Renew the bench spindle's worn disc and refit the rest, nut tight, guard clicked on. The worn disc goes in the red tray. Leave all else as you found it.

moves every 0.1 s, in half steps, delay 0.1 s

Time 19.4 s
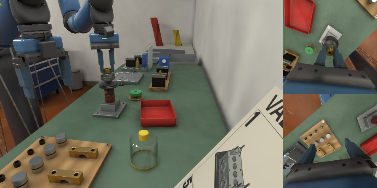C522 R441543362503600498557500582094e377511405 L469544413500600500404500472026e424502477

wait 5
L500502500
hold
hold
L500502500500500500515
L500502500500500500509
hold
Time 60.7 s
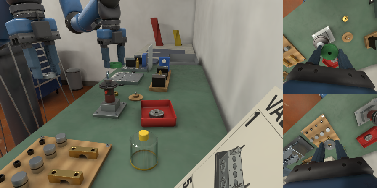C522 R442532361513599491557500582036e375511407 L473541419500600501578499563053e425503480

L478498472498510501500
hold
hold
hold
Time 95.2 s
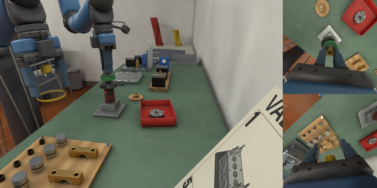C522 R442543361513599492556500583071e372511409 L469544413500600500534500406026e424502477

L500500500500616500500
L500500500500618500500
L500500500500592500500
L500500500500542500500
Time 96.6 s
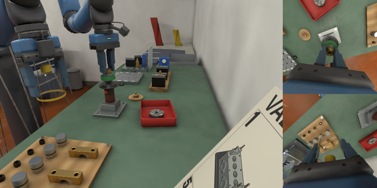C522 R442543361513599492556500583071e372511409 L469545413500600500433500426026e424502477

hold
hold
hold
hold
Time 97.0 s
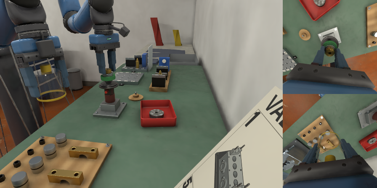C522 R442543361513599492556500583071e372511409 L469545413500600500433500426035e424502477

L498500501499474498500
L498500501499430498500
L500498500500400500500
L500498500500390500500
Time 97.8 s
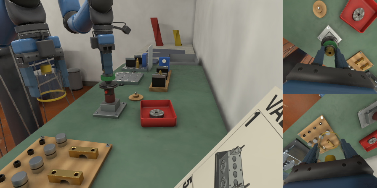C522 R442543361513599492556500583071e372511409 L469545413500600500546500411035e423502477

L500500500500390500500
L500500500500390500500
L500498500500388500500
L500500500500388500500
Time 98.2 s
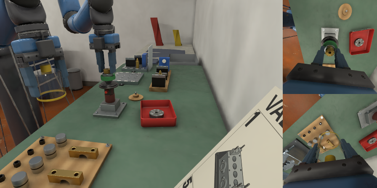C522 R442543361513599492556500583071e372511409 L469545413500600500597500477035e423502477

L500500500500390500500
L498500501500390500500
L498498501498388501500
L500498500498388501500
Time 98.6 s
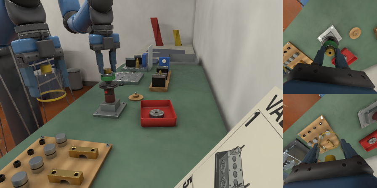C522 R442543361513599492556500583071e372511409 L469545413500600500581500558035e423502477

L501500502500388500500
L500500500500388500500
L500500500500390500500
L500500500500390500500
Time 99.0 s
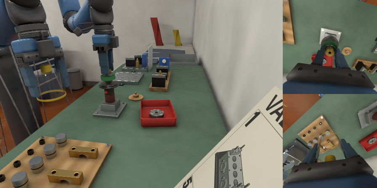C522 R442543361513599492556500583071e372511409 L469545413500600500509500600035e424502477

L498500501500388500500
L498498501500388500500
L500498500499388498500
L500500500499388498500
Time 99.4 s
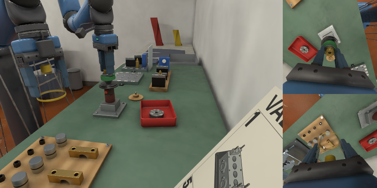C522 R442543361513599492556500583071e372511409 L469545413500600500430500572035e424502477

L500500500498390501500
L500500500498390501500
L500500500500414500500
L500500500500460500500
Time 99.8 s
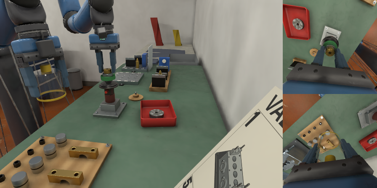C522 R442543361513599492556500583071e372511409 L469545413500600500400500497035e424502477

L500498500500490500500
hold
hold
L498500501500502500481
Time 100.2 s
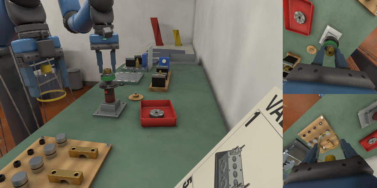C522 R442543361513599492556500583071e372511409 L469545413500600500401500487035e424502477

hold
hold
hold
hold
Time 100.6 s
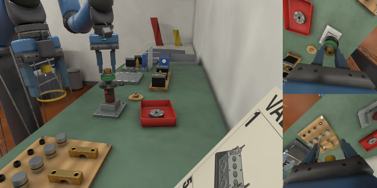C522 R442543361513599492556500583071e372511409 L469545414500600500401500488031e424502477

hold
hold
hold
L500498500500524500500
L500498500500570500500
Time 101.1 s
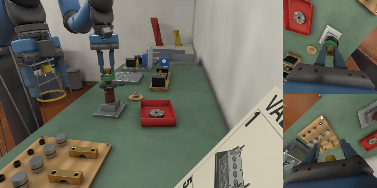C522 R442543361513599492556500583071e372511409 L469545414500600500400500490027e424502477

L500498500500600500500
L500498500500608500500
L500498500500610500500
L500498500500610500500
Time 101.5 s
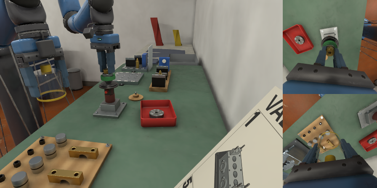C522 R442543361513599492556500583071e372511409 L469545413500600500420500560027e424502477

L500498500502610499500
L498498501502610499500
L498498501500610500500
L498498501500610500500
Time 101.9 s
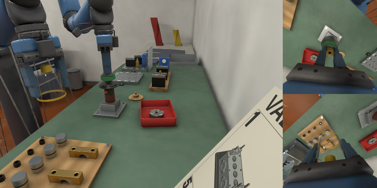C522 R442543361513599492556500583071e372511409 L469545413500600500492500600027e424502477

L498498501500610500500
L498498501500610500500
L498498501500610500500
L498498501502610499500
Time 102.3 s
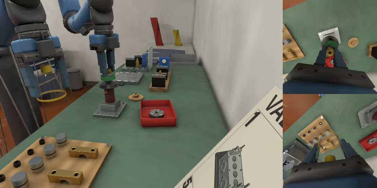C522 R442543361513599492556500583071e372511409 L469545413500600500570500572027e423503477

L498498501502610499500
L498498501502610499500
L500498503502610499500
L500498503502610499500
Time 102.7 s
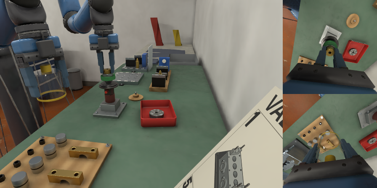C522 R442543361513599492556500583071e372511409 L469545413500600500600500495027e423503477

L500498503502610499500
L501498502502610499500
L501498502502608499500
L501498502500610500500
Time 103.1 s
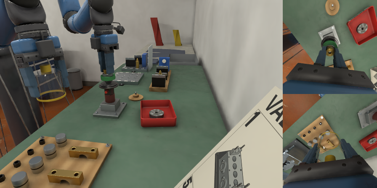C522 R442543361513599492556500583071e372511409 L469545413500600500563500422027e424502477

L501498502500610500500
L501498502500610500500
L501498502500600500500
L500498500500584500500
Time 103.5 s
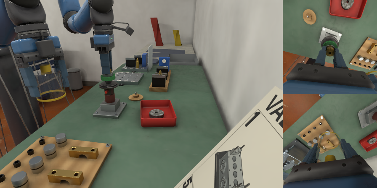C522 R442543361513599492556500583071e372511409 L469545413500600500486500401028e424502477

L498498501500572500500
L498498501500568500500
L498500501500552500500
L498500501499526498500
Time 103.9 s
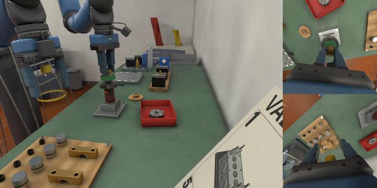C522 R442543361513599492556500583071e372511409 L469545413500600500438500422028e424502477

hold
hold
L498500501501500502515
L498500501501500502508
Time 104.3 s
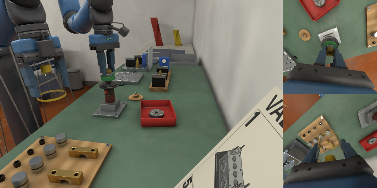C522 R442543361513599492556500583071e372511409 L469545413500600499433500426027e423503478

hold
hold
hold
L500498500
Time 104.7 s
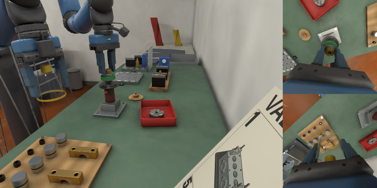C522 R442543361513599492556500583071e372511409 L469545413500600500433500426035e423503477

L502498499500492500500
L500500500500456500500
L500500500500416500500
L500498500500400500500
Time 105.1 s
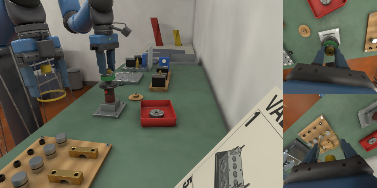C522 R442543361513599492556500583071e372511409 L469545413500600500452500412035e424502477

L500498500499398498500
L500500500499396498500
L498500501500402500500
L500500500500440500500
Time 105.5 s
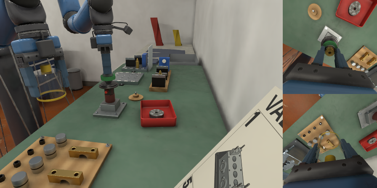C522 R442543361513599492556500583071e372511409 L469545413501600500529500404035e423503478

L500500500500480500500
hold
L500498500
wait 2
L500500500500500500481
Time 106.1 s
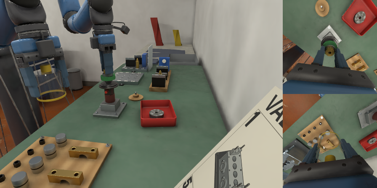C522 R442543361513599492556500583071e372511409 L469545413500600500545500411035e423503477

hold
hold
hold
hold
hold
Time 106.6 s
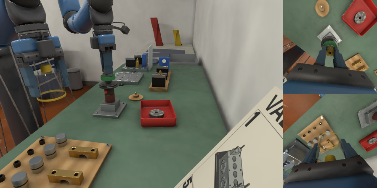C522 R442543361513599492556500583071e372511409 L469545413500600500545500411027e423502477

L500498500500522500500
L500498500500558500500
L500498500500584500500
L500498500500592500500
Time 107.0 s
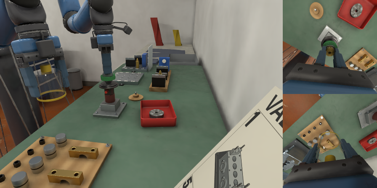C522 R442543361513599492556500583071e372511409 L469545413500600500518500402027e423502477

L500500500500588500500
L498500501500578500500
L498500501500568500500
L500500500500566500500
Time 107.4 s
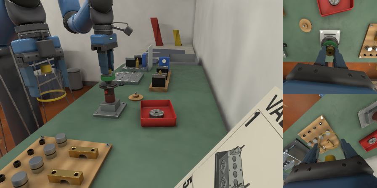C522 R442543361513599492556500583071e372511409 L469545413500600500458500409027e424502477

L500500500500554500500
L500500500500526500500
hold
hold
